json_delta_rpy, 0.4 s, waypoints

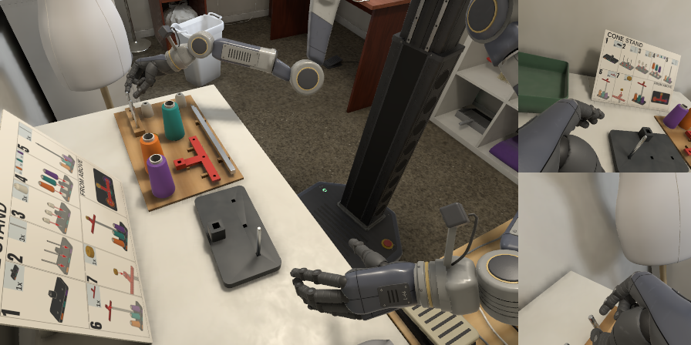R 602 -428 113, 78 18 -60, 23 -97 0, 10, tips 15 29 124, 16 64 125, 6 44 74, -10 40 66, -21 39 60. L 572 298 171, -9 -82 -57, -99 11 0, 96, tips 15 12 123, 21 -106 124, 4 -106 125, -13 -107 122, -28 -104 102. Base. Camera 843 442 663, -44 -53 -72, -79 61 3

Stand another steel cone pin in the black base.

{"right": {"position": {"x": 14.0, "y": 1.8, "z": -8.0}, "rotation": {"roll": -0.2, "pitch": -0.3, "yaw": 0.4}, "thumb": {"thumb_x": 0.0, "thumb_y": 0.3, "thumb_z": 0.5}, "index": {"index_x": -0.9, "index_y": 0.9, "index_z": 0.5}, "middle": {"middle_x": -0.4, "middle_y": -0.3, "middle_z": -1.1}, "ring": {"ring_x": -0.1, "ring_y": -0.4, "ring_z": 0.1}, "little": {"little_x": -0.1, "little_y": -0.1, "little_z": 0.0}}, "left": {"position": {"x": 0.9, "y": 0.2, "z": -0.4}}, "base": {"forward": -0.1, "left": 0.0, "turn_left": 0.0}}
